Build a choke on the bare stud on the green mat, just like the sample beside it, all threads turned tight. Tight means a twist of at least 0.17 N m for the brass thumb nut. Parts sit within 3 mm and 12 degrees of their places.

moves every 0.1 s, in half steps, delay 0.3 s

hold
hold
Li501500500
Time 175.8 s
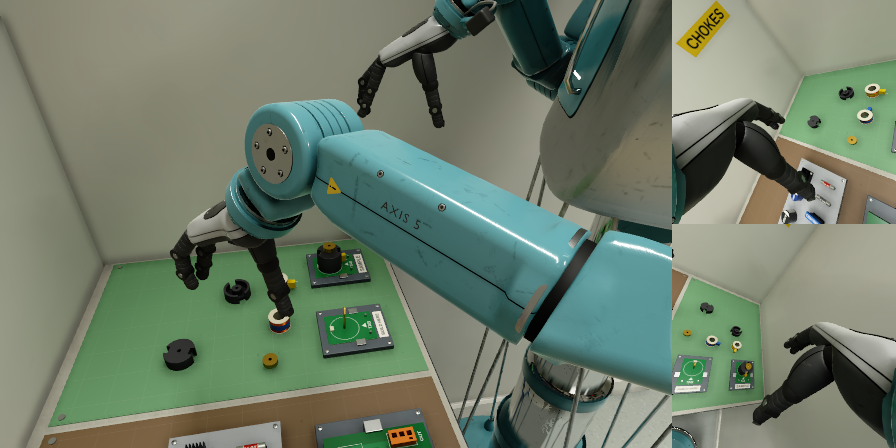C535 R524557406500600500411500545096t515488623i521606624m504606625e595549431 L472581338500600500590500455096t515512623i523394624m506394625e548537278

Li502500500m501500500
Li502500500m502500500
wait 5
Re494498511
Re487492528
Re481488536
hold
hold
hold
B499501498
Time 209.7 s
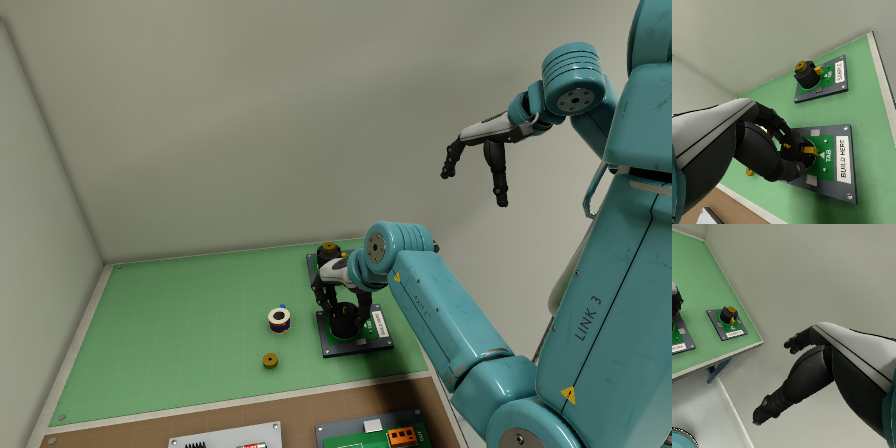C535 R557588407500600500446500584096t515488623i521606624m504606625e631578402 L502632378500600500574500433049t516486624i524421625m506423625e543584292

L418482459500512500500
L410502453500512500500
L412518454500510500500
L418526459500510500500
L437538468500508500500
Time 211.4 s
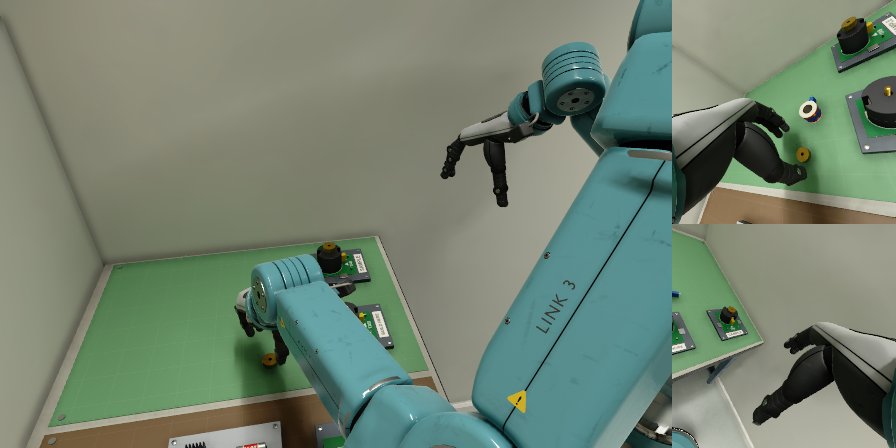C535 R557588407500600500446500584096t515488623i521606624m504606625e631578402 L472632363500600500563500422060t515491624i524416625m506416625e522573281

L500522500t500496500i500505500m500505500
L500524500t500496500i500505500m500505500
L498522499t500496500i500505500m500505500
L500520500t500496500i500505500m500505500
L500518500t500496500i500505500m500505500
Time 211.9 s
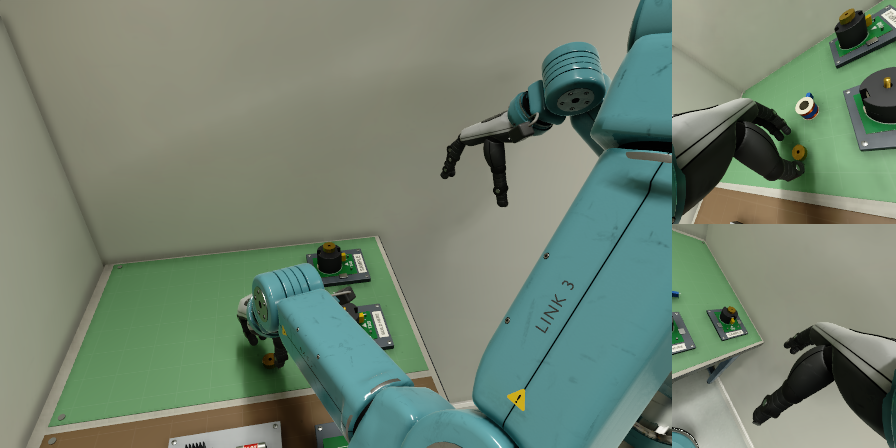C535 R557588407500600500446500584096t515488623i521606624m504606625e631578402 L472637363500600500563500422043t515483624i524424626m506424625e523574283

L500514500t500496500i500505500m500505500
L500510500t500496500i500506500m500505500
L500506500t500495500i500506500m500505500
Lt500495500i500506500m500505500
Lt500495500i500506500m500505500
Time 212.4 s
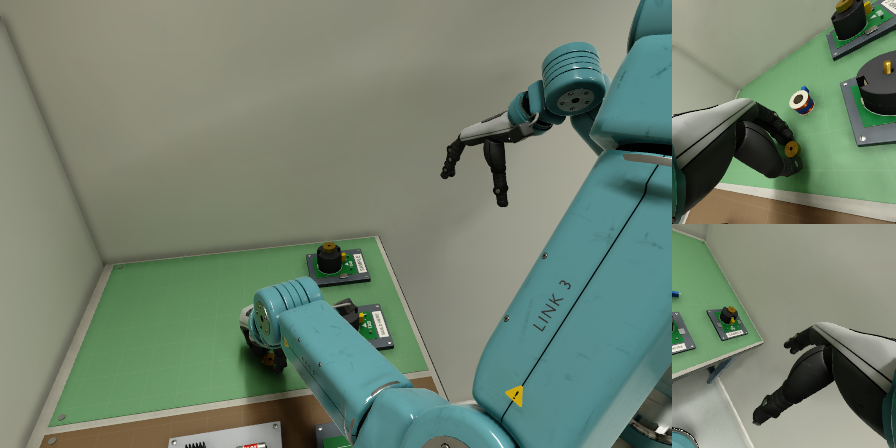C535 R557588407500600500446500584096t515488623i521606624m504606625e631578402 L472641362500600500563500422030t515477624i524432626m506432625e524575284

L500500500t500495500i500506500m500505500
Lt499500500i500501500m500506500
Lt500496499i499503499m500502499
Lt501489497i499505498m500503498
Lt501486496i499506498m500503497
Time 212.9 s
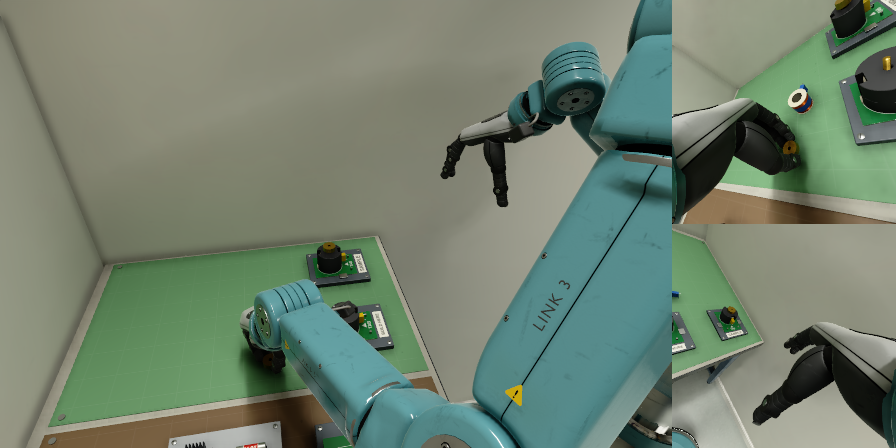C535 R557588407500600500446500584096t515488623i521606624m504606625e631578402 L472642363500600500563500422019t515473625i524439626m506439626e524575284

Lm500504498
Li499507498m500506498
hold
hold
hold
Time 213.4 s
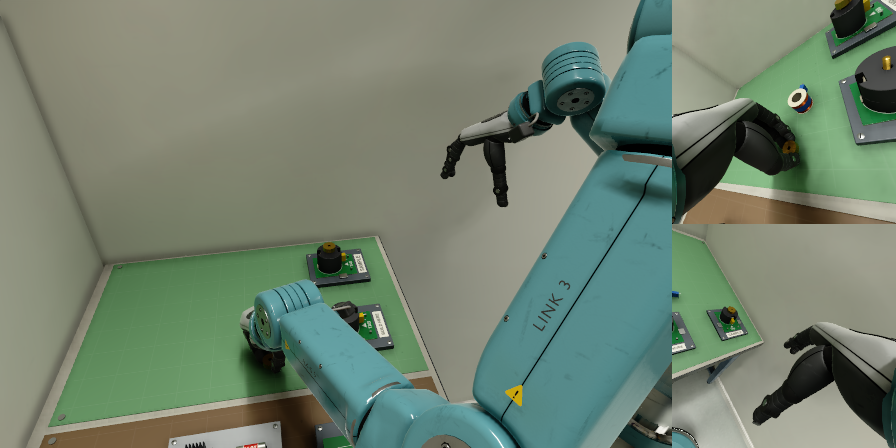C535 R557588407500600500446500584096t515488623i521606624m504606625e631578402 L472642362500600500563500422017t515471624i524440626m507439625e524575284

L500492500
L500480500
L500458500500498500500
L504442501500492500500
L520430510500480500500
L539430522500470500500
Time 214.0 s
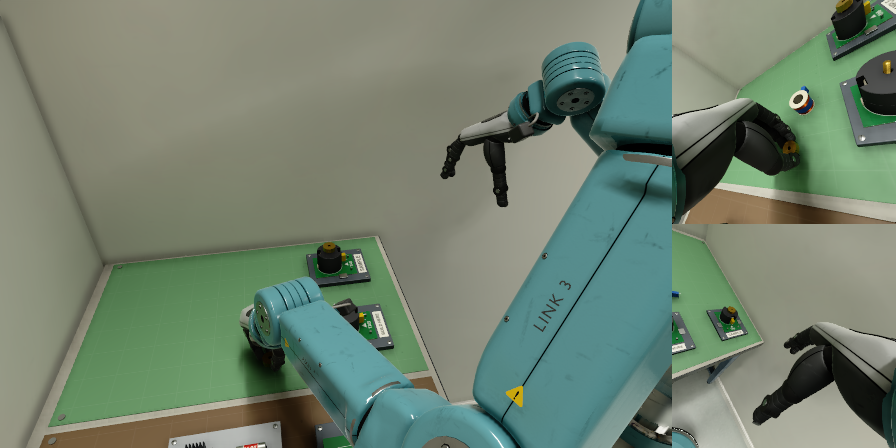C535 R557588407500600500446500584096t515488623i521606624m504606625e631578402 L472639362500600500563500422016t515471624i525440626m507440625e523574283

L560452533500466500500t502487497
L579480542500464500500t503486496i498508497m499507497
L588496546500464500500t503484496i498509497
L584500545500466500500t502483495m499508496e573532560
L571504538500472500500e548520546
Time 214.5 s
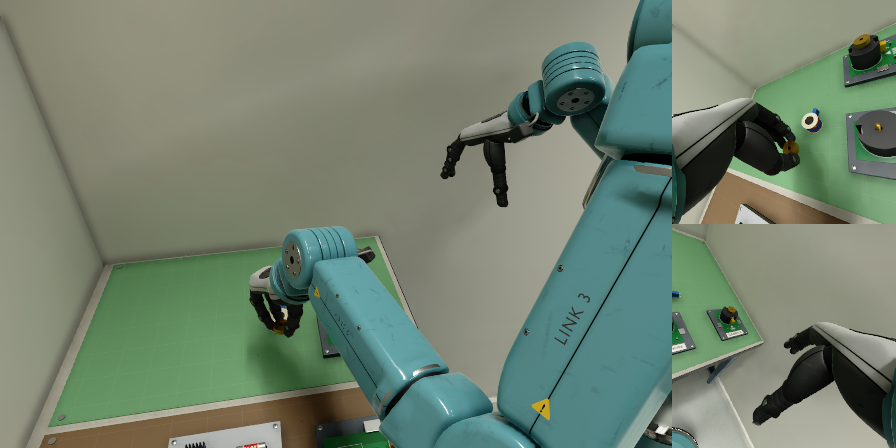C535 R557588407500600500446500584096t515488623i521606624m504606625e631578402 L479624366500600500577500436016t515471624i525440626m507440625e531578286

L557504530500478500500m500507497e524510531
L537502520500484500500e507504520
L523502512498490499500e500502513
Le498500506
L503500502t502486496i498508497m500506497
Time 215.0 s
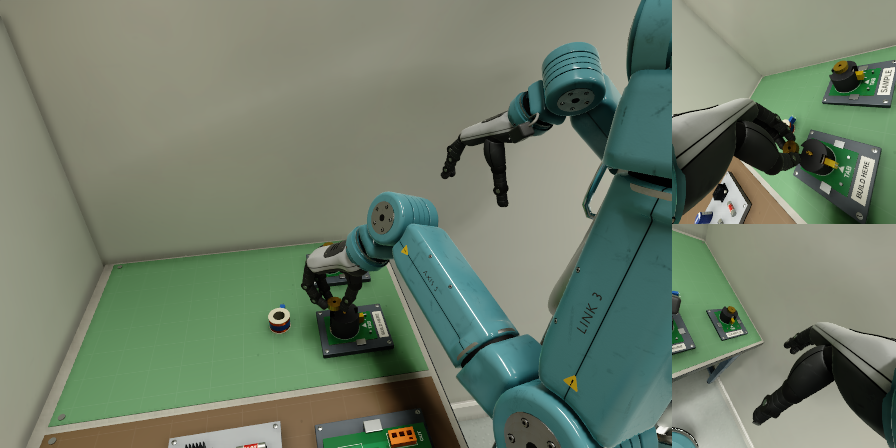C535 R557588407500600500446500584096t515488623i521606624m504606625e631578402 L500624378500600501592500461016t516471624i525440626m506440625e547586299

Lt501488497i498507498m500505498
hold
hold
L498500499
L498504499
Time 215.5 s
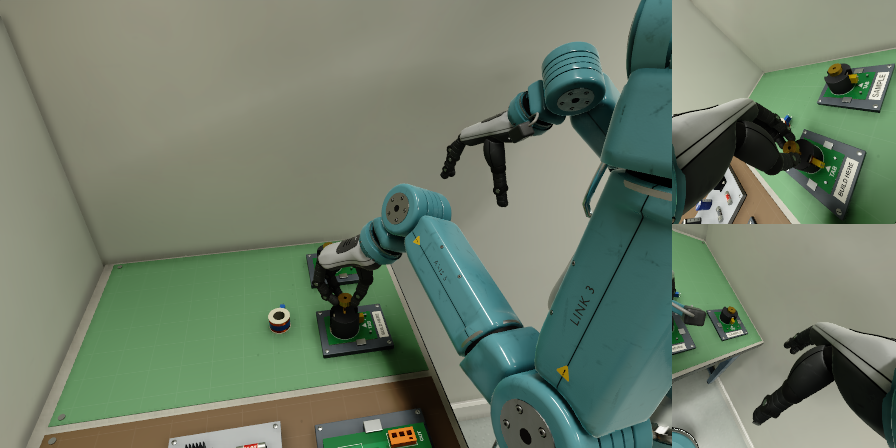C535 R557588407500600500446500584096t515488623i521606624m504606625e631578402 L502624379500600500593500464016t516471624i524440626m507440625e547586300

L498508499
L498508499
L498508499
L500510500
L500510500
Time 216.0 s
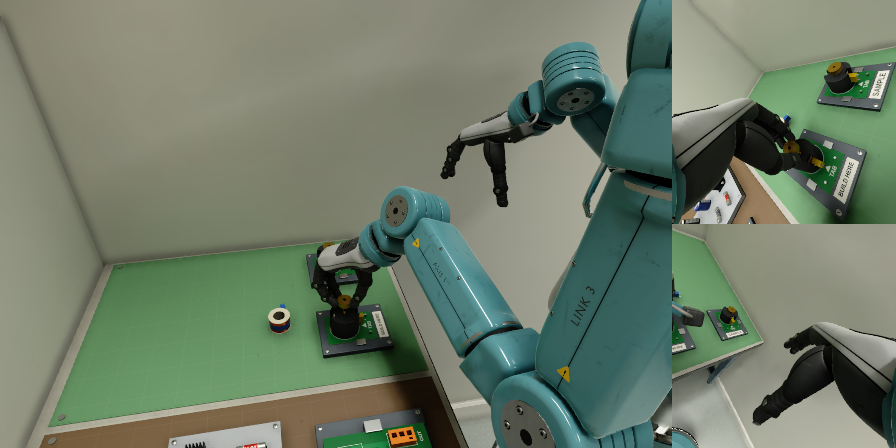C535 R557588407500600500446500584096t515488623i521606624m504606625e631578402 L502625379500600500593500464016t516471624i524440626m507440625e547586300

L500508500
L500508500
L500508500
L500506500
L500504500
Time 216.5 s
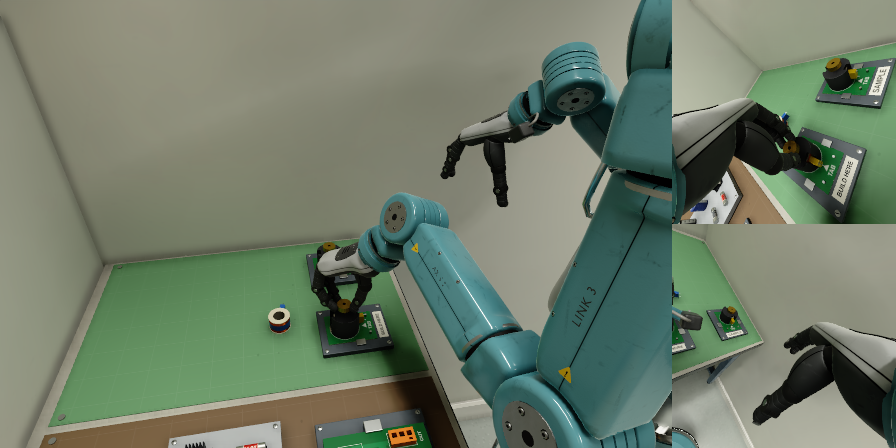C535 R557588407500600500446500584096t515488623i521606624m504606625e631578402 L502628379500600500593500464016t516471624i524440626m507440625e547586300

Lt501486496i498508497
L500500500t502484496i498509497m499506498
L500500500500500500500t502483495
hold
Lm500506497
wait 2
L500500500500514500500
L500500500500536500500
L500500500500568500500
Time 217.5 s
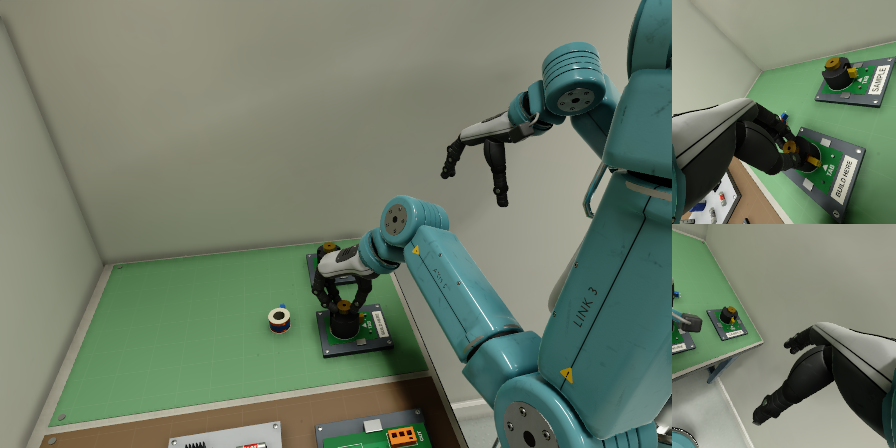C535 R557588407500600500446500584096t515488623i521606624m504606625e631578402 L502628379500600500593500464016t516471624i524440626m506441625e547586300

L502502501500596500500
L502502501500608500500
L502500501501606498500
L502500501501580498500
L500500500501552498500
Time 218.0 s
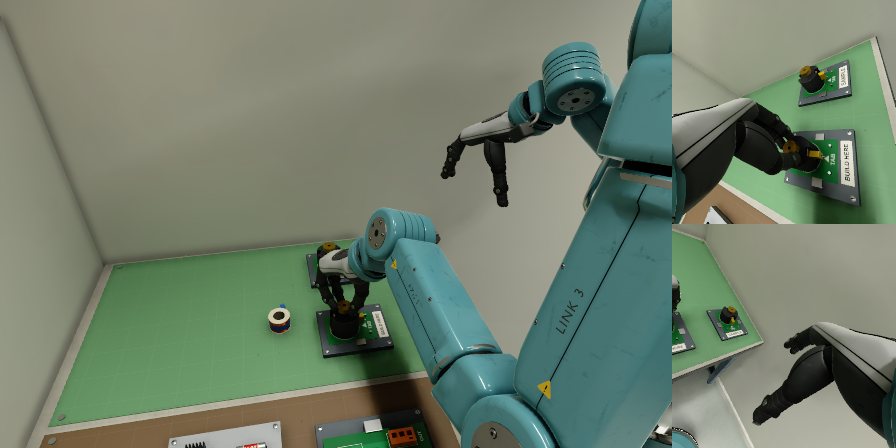C535 R557588407500600500446500584096t515488623i521606624m504606625e631578402 L502628379499600500568500426016t516471624i524440626m506441625e534581289

L501500498500536500500t500484496i498510497m500506498
L501500498498532499500
L501502498498532499500
L500502500500534500500t500486496i498509497m500506498
L501502498500544500500t500488497i498508497m500505498
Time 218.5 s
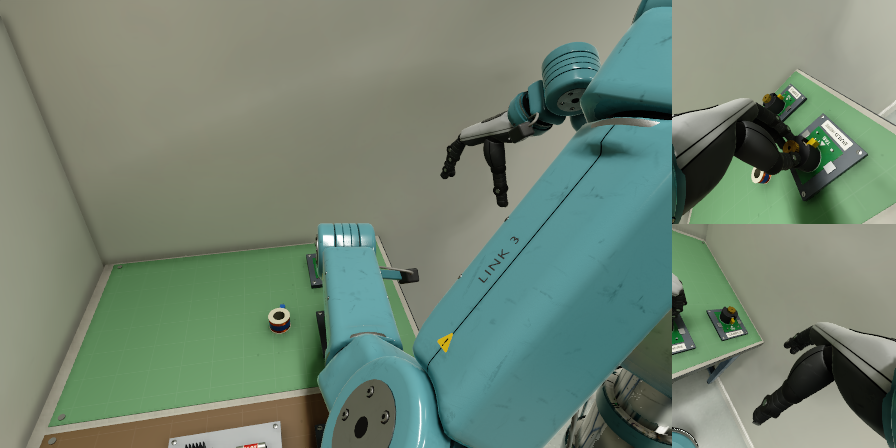C535 R557588407500600500446500584096t515488623i521606624m504606625e631578402 L502628379499600500506500400016t516471624i524440626m506440625e508564285

L503502500498566499500t500487496e444454538
L500504497498588499500t501486496i498509497m500506497e445456556
L498502496498600499500t502483495i499509497m500507497
L500500497501608498500t501484495i498510496
L501502498501612498500t501485496i498511496
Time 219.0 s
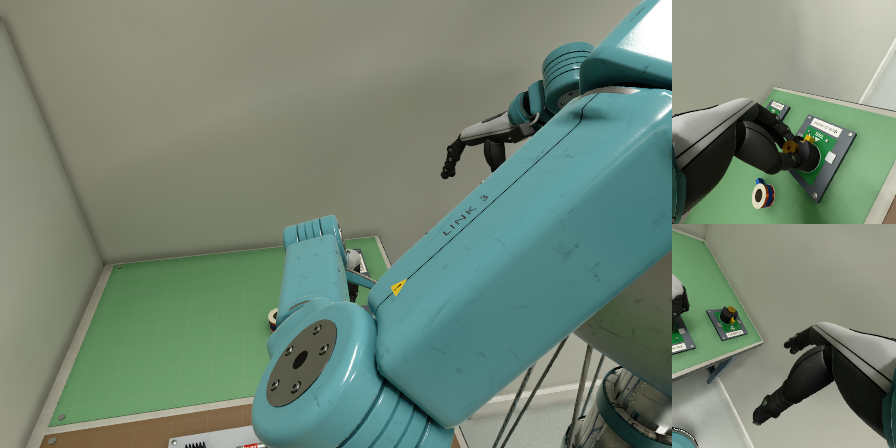C535 R558588407500600500446500584096t515488623i521606624m504606625e631578402 L503628379499600500469500405016t515471624i524440626m506440625e499557290

L501502498500614500500
L501502498500614500500
L500502497499612502500
L500500497499612502500
L500502497499612502500
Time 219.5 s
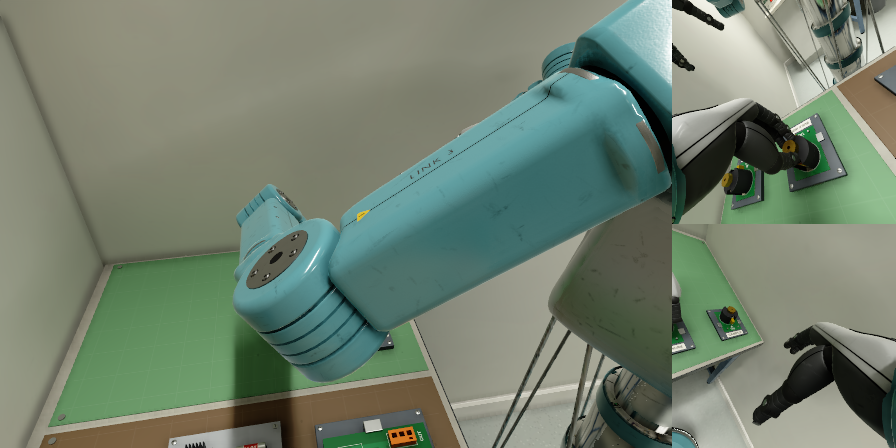C535 R557588407500600500446500584096t515488623i521606624m504606625e631578402 L503629379500600501402500481016t515470624i524440626m506439625e495557316

L498502499500612500500t502489497i498507498m500505498
L498500499500610500500t502488497i498508498e511486556
L498500499500610500500t502486496i498509497m500506497e502478544
L498502499500604500500t502485495m500507497e495472534
L498502499500566500500t502484495i498510496
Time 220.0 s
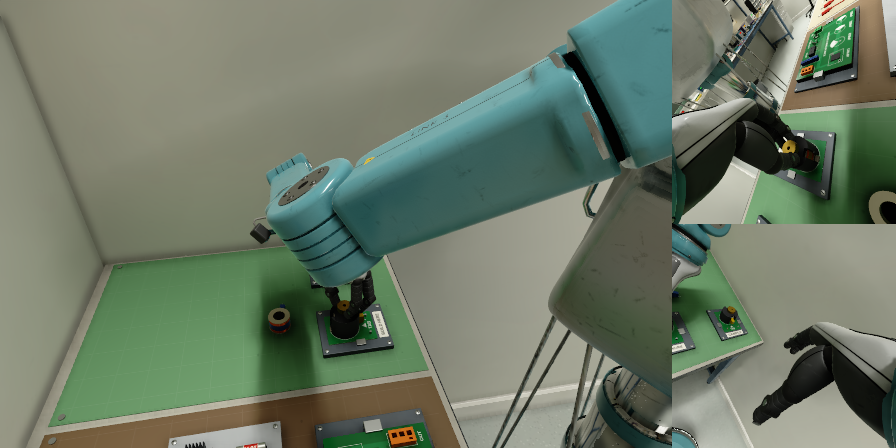C535 R558588407500600500446500584096t515488623i521606624m504606625e631578402 L503628378500600500433500574016t515471624i524440626m506440625e499555337

L498500499500524500500
Li498509497
hold
Lt502487497i499507498m500505498
Lt501496499i500502499m500502499
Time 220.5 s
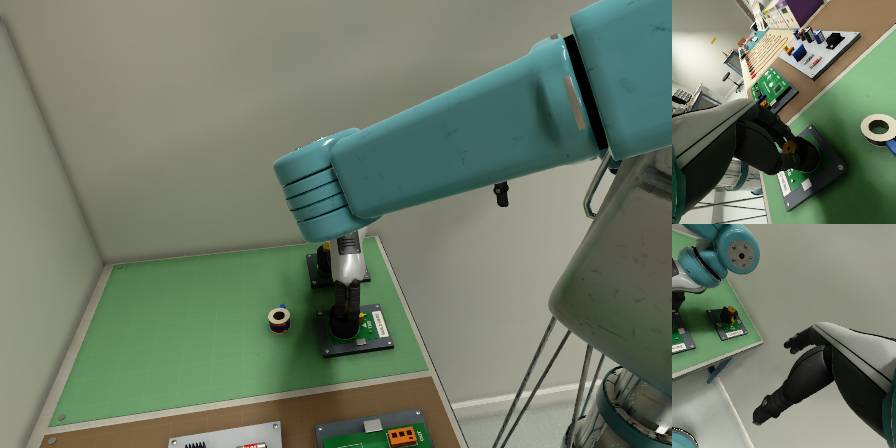C535 R558588407500600500446500584096t515488623i521606624m504606625e631578402 L502628378500600500487500599016t515471624i524441625m506440625e498551341

L498500499500494500500t500501500i500499500m500499500
L500500500500484500500t500501500
L500500500500468500500t500501500i500498500m500498500
L500500500502436501500t501502500i500497500m500498500
L502500501502406501500t501504500i500494500m500494500
L502500501501390498500i500494500e486504459
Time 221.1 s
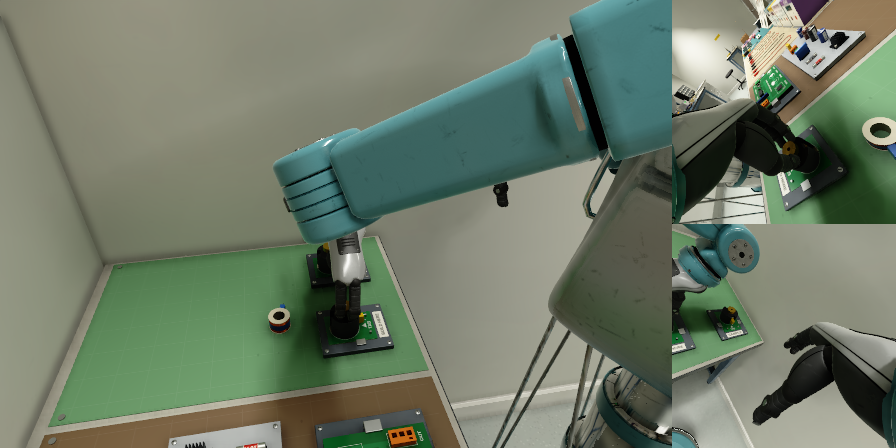C535 R557588407500600500446500584096t515488623i521606624m504606625e631578402 L502628378500600499480501598020t514473625i524439626m506438625e498551341

L502500501501388498500t500501500
L500500503501388498500t500498500
L502500501500388500500
L500498500500388500500
L500498500501388498500e484494398
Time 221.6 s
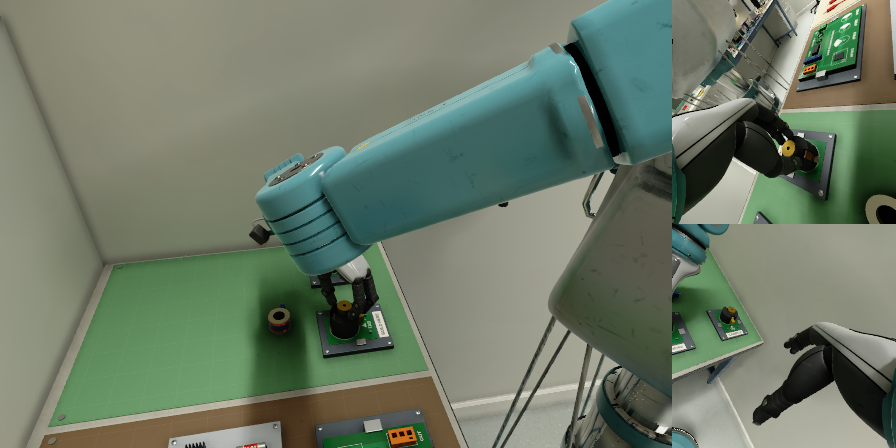C535 R557588407500600500446500584096t515488623i521606624m504606625e631578402 L503628378500600500412500547029t515477625i524433625m506432625e496553333

L499500502503388500500
L500500500502390501500
L500500500500400500500
L500500500501410498500
L502500501503416500500
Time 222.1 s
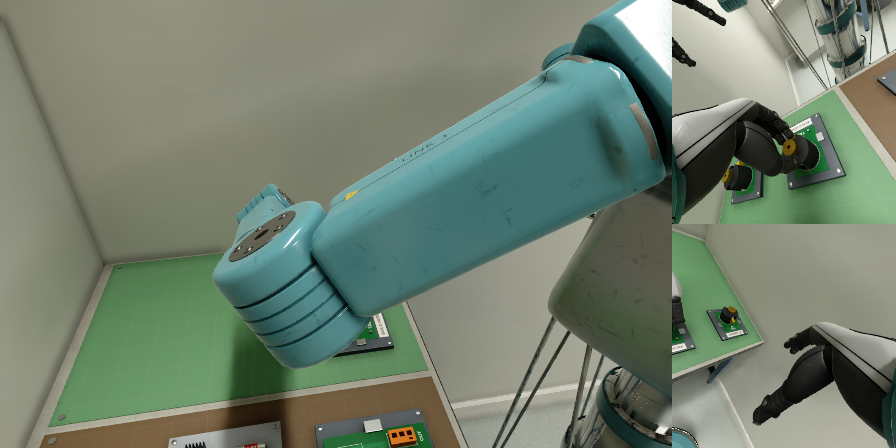C535 R557588407500600500446500584096t515488623i521606624m504606625e631579402 L502628379499600499414499449028t515475625i524432625m506432625e492553308

L503500500503424500500
L504498501501430498500
L503498502501428498500e534532465
L502500501500418500500
L500500500499410502500
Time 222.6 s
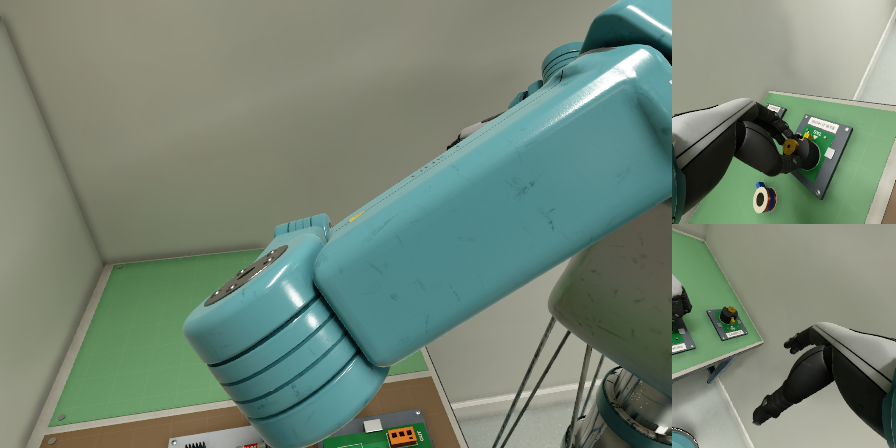C535 R557588407500600500446500584096t515488623i521606624m504606625e631578402 L502628379500600500474500403028t515475625i524432625m506432625e492549292

L496500499499400502500
L494500501500390503500
L496500499500386503500
L498500499499386502500
L500502497497386500500e599570582
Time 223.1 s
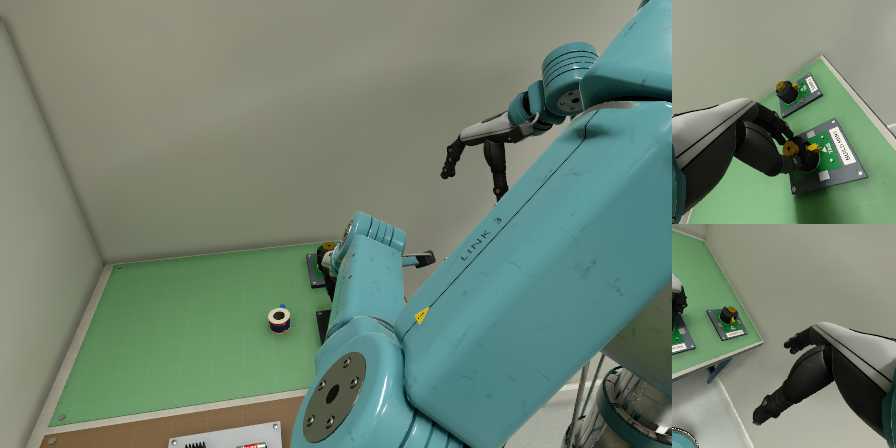C535 R557588407500600500446500584096t515488623i521606624m504606625e631578402 L502628379500600500559500419028t515475625i524432625m506432625e512568287

L501502498497386500500
L502502501499388502500
L503500502498392499500e564520611
L504500501498424499500t501498500
L504500501497466500500
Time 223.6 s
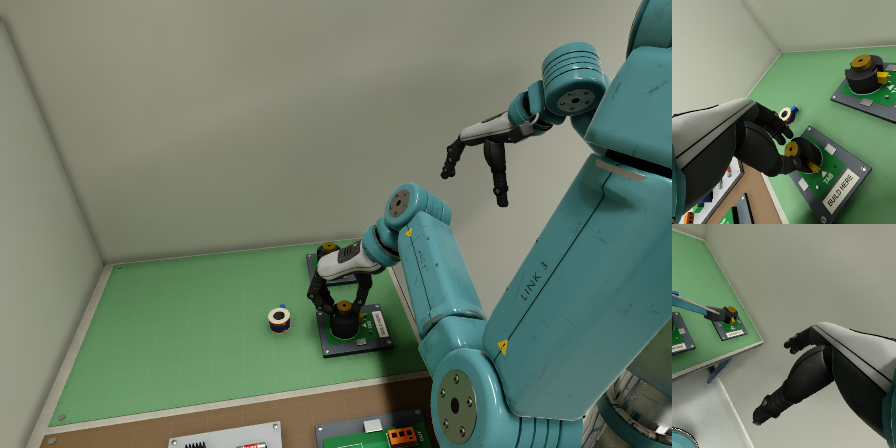C535 R557588407500600500446500584096t515488623i521606624m504606625e631578402 L502628378500600501600500509028t514476625i524432625m506432625e537585307

Lt501499500
hold
Lt500498500i499502500m500502500
L502502501500504500500i499506500m500505500
L500502500500508500500t500499500m500505500
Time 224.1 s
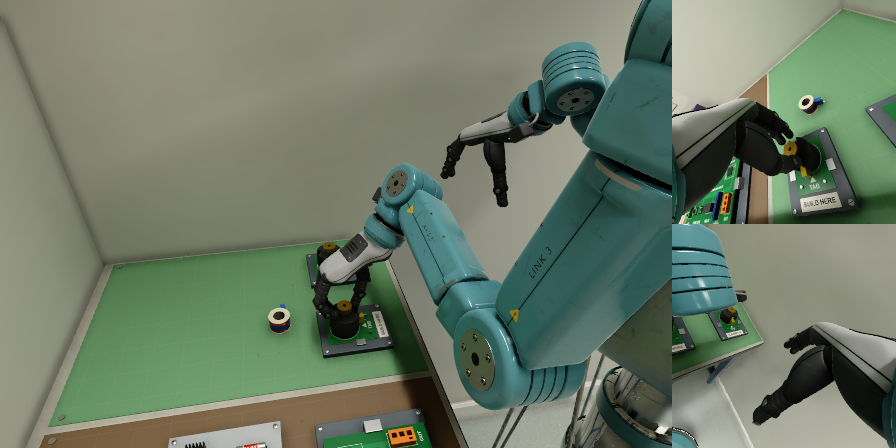C535 R557588407500600500446500584096t515488623i521606624m504606625e631578402 L502628378500600500591500542028t515475625i524432625m506432625e542586318

L498502499500512500500i500506500m500505500
L500502500500516500500i500506500m500505500
L500502500500546500500i500506500m500505500
L499500502500584500500i500501500m500506500e448486416
L502500501500608500500t500493499i499504499m500502499
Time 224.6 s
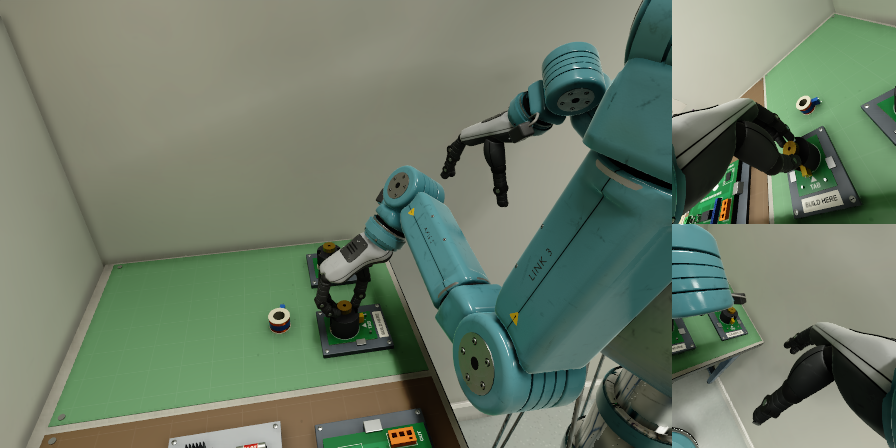C535 R557588407500600500446500584096t515488623i521606624m504606625e631578402 L502628378499600500593500536021t515474625i524439626m506438625e542586316

L502500501500612497500t501486497i499506498m500503498
L503500502500612497500t501482495i499509497m500504497e406440412
L503500502501612498500t501483495i498510496m499506497
L503500500501612498500i498510496
L504500501501612498500
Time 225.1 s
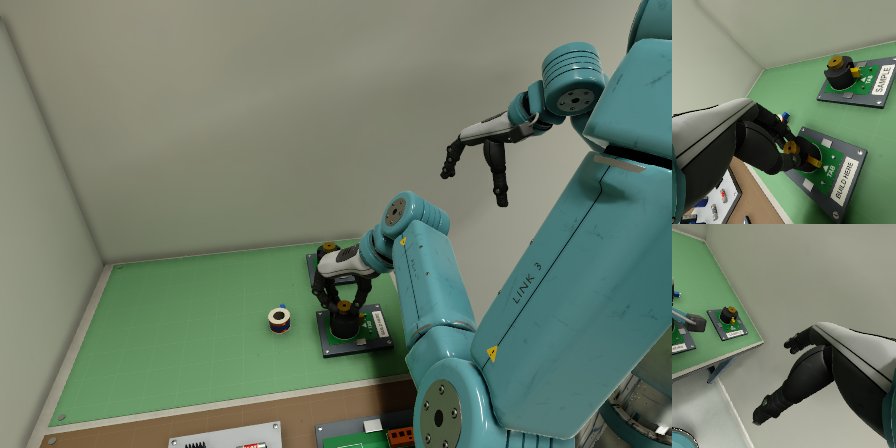C535 R557588406500600500446500584096t515488623i521606624m504606625e631578402 L502628379500600499590500457017t516472625i524440626m506441625e528581297

L503500500501602498500t501486496m500507497
L503500500500588497500
L503500500500580497500
L501500498500574497500e447442540
L500500497500570500500
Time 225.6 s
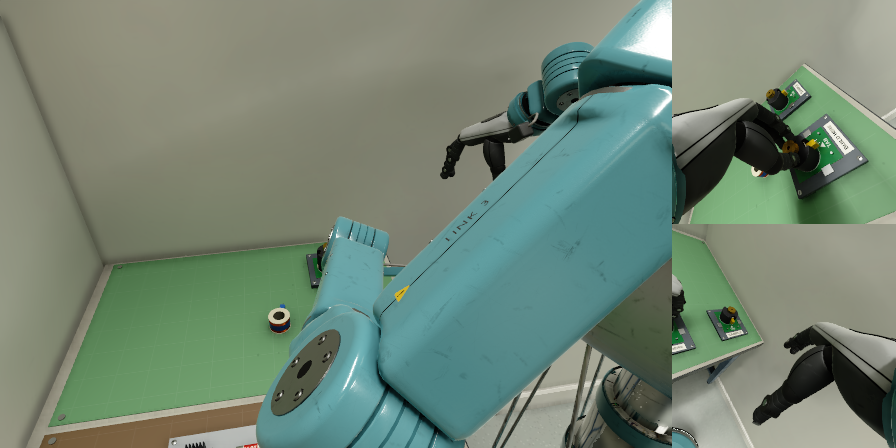C535 R557588407500600500446500584096t515488623i521606624m504606625e631578402 L503629379499600500507500400015t515471624i524440626m506440625e498555287

L498500499500568500500
L498500499498576499500
L501500498498590499500
L501500498500600500500
L501500498500608500500
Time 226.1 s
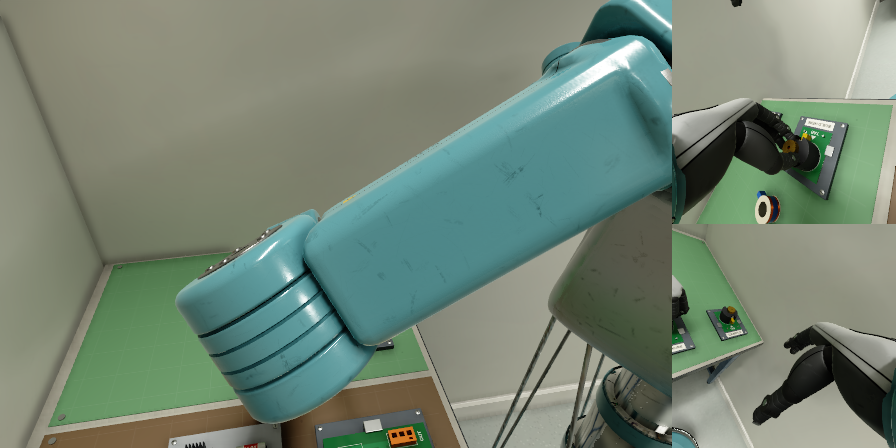C535 R558588407500600500446500584096t515488623i521606624m504606625e631578402 L502629379499600500451500413015t515470624i525440626m506440625e491547295

L501500498498612499500
L501500498498614499500
L500500497499614502500
L498498499499612502500e514490595
L498498499499612502500
